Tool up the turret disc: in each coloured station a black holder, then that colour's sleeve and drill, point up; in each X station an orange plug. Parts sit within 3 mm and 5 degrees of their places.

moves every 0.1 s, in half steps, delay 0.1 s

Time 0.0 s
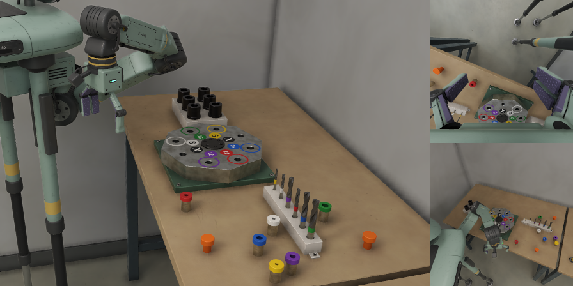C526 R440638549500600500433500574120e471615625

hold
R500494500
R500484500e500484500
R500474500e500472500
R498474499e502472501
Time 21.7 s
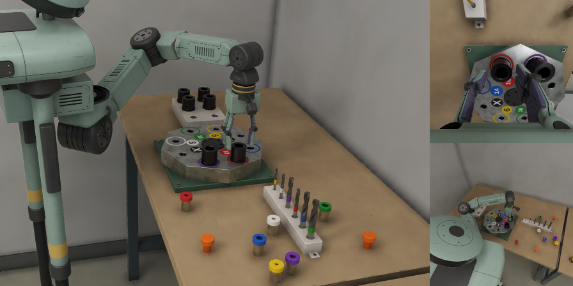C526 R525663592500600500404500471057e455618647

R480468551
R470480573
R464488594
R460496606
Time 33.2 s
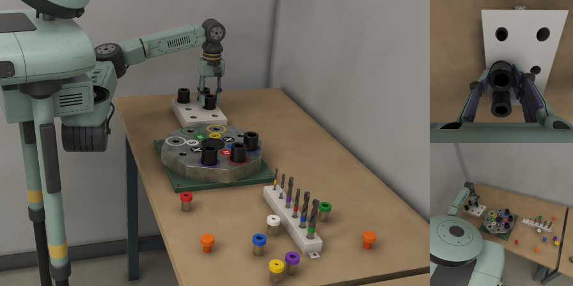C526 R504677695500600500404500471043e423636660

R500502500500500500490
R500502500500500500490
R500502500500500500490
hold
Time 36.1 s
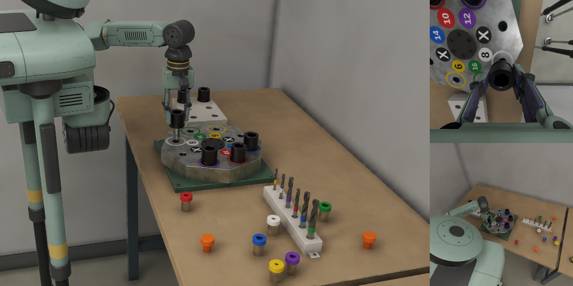C526 R479661616500600501404500471043e399619651

hold
hold
R501500498
R502504497
R502510497
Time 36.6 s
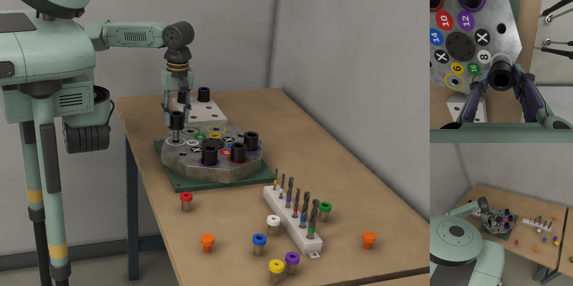C526 R480661615500600500404500471043e399619651

R501514498
R500524500
R500536500
R500540500
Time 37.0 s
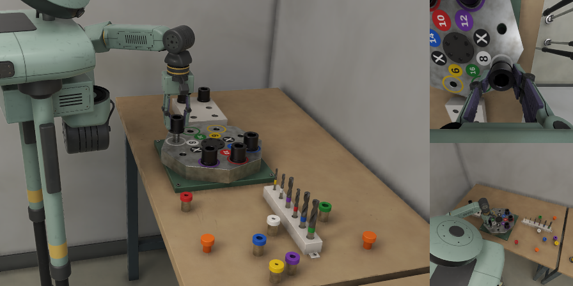C526 R480664615500600500404500471043e399620652

R500536500
R500522500
hold
hold
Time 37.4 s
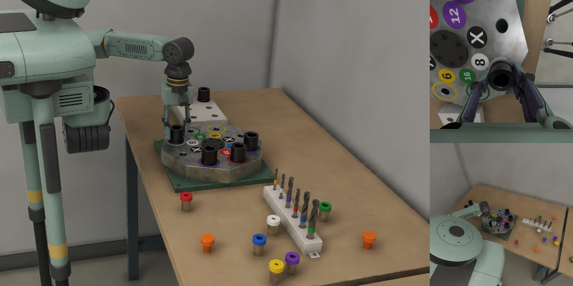C526 R480672615500600500404500471043e399624653

R500500500500500500510
R500500500500500500509
hold
hold
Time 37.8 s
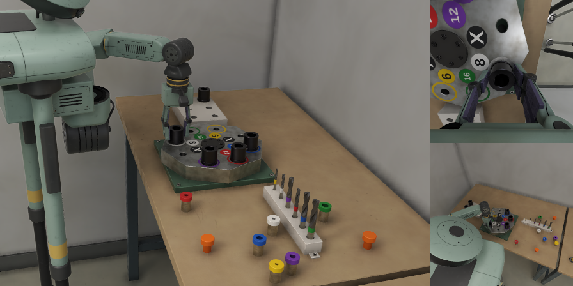C526 R480672615500600500404500471052e399624653

R498498499500500500505
R498480499
R500460500
R502450504
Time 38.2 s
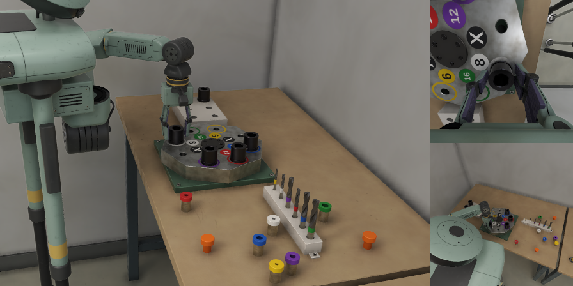C526 R480671615500600500404500471052e399623653

R501454511500500500506
R501466531
R501476554
R502486581e480512499
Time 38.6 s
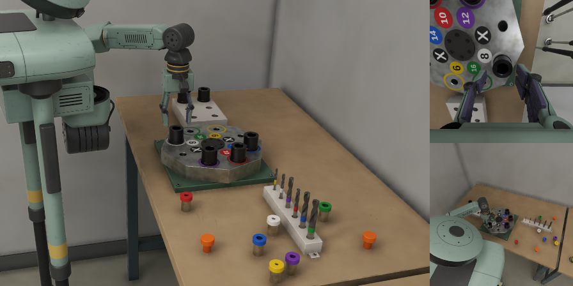C526 R480662618500600500404500471058e399621652

R501494602
R499498614
R502504616e481498492
R502506619e485488490
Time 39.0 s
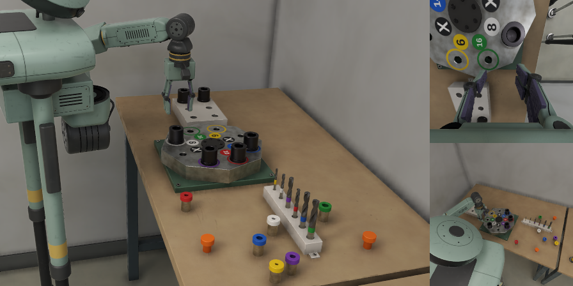C526 R480660637500600500404500471058e395625652

R501506618e496500499
R502510616e508516509
R501514618
R501514618
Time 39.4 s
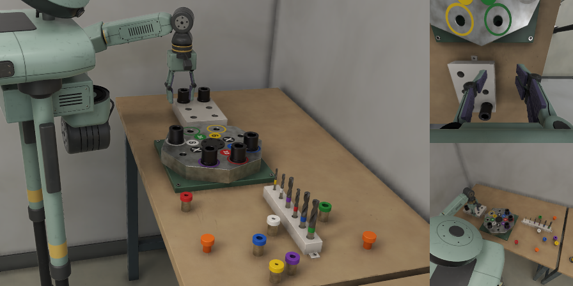C526 R480661661500600499404500471058e394625652

R502514616e525498507
R504514618e530484504
R503512615e538490507
R504512605
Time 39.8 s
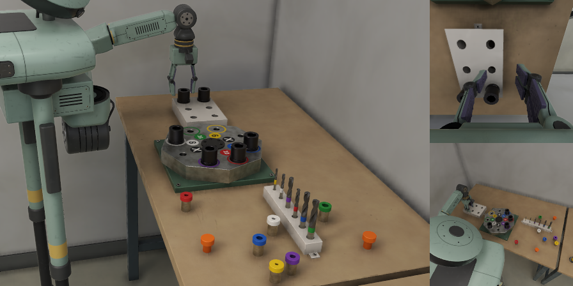C526 R480664686500600499404500471058e399626654

R504512592
R503512567
R502510542
R502506520
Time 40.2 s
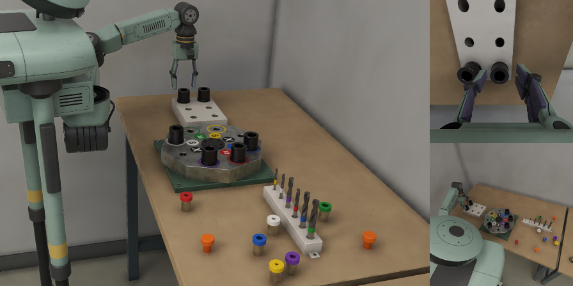C526 R481667705500600499404500471058e408628657

hold
hold
hold
R500520500
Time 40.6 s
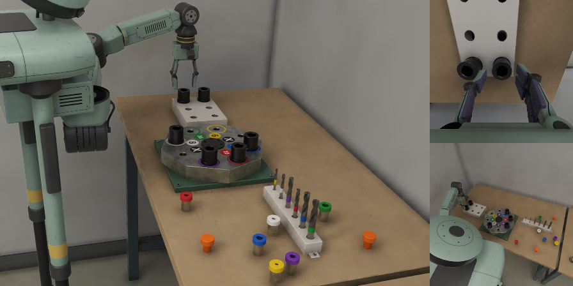C526 R481667707500600500404500471058e409628657

R499538502
R499546502
R502540501500500500460
R500526500500500500460
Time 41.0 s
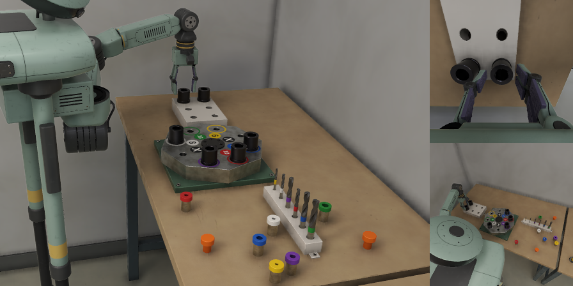C526 R481674707500600500404500471058e407632658

R500516500500500500460
R500506500500500500460
R501502498500500500460
R501502498500500500490
